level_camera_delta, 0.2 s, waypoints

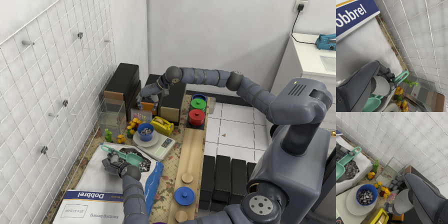R -73 855 971, -5 100 -2, -99 -5 15, 44, tips 15 17 124, 24 76 125, 6 77 125, -9 40 66, -21 39 60. L -214 942 765, -13 10 99, 63 -76 16, 0, tips 21 -41 123, 22 -55 125, 3 -51 125, -12 -49 120, -27 -50 108. Base. Camera 1044, 2 67 74, 100 -3 0

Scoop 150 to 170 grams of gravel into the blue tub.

R500500500500500500501t500499500i500499500m500500500r500501500l500500499 L501502497499498496500t496471485i498520490m501508496r500502499 B500500500
